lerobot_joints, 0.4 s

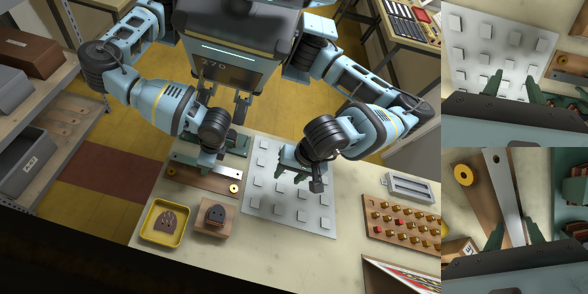R joints 125 8 -97 94 -88 84 -4, 462 31 19, 0 0 -100, -100 0 0, 46. L joints 128 56 -86 114 96 -97 59, 471 269 101, 0 1 -100, 0 -100 -1, 50. Torso joints 326. Base. Camera 794 61 650, -55 0 -84, -23 96 15
{"right_j1.pos": 124.7, "right_j2.pos": 8.3, "right_j3.pos": -96.8, "right_j4.pos": 94.4, "right_j5.pos": -88.1, "right_j6.pos": 83.6, "right_j7.pos": -4.2, "right_grip.pos": 41, "left_j1.pos": 127.6, "left_j2.pos": 56.1, "left_j3.pos": -86.3, "left_j4.pos": 114.4, "left_j5.pos": 95.6, "left_j6.pos": -96.8, "left_j7.pos": 58.7, "left_grip.pos": 45, "t1.pos": 326.1, "forward.pos": 0.0, "left.pos": 0.0, "turn_left.pos": 0.0}

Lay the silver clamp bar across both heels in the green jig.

{"right_j1.pos": 124.7, "right_j2.pos": 8.3, "right_j3.pos": -96.8, "right_j4.pos": 94.5, "right_j5.pos": -88.2, "right_j6.pos": 83.5, "right_j7.pos": -4.2, "right_grip.pos": 18, "left_j1.pos": 127.6, "left_j2.pos": 56.1, "left_j3.pos": -86.3, "left_j4.pos": 114.4, "left_j5.pos": 95.6, "left_j6.pos": -96.8, "left_j7.pos": 58.7, "left_grip.pos": 45, "t1.pos": 326.1, "forward.pos": 0.0, "left.pos": 0.0, "turn_left.pos": 0.0}
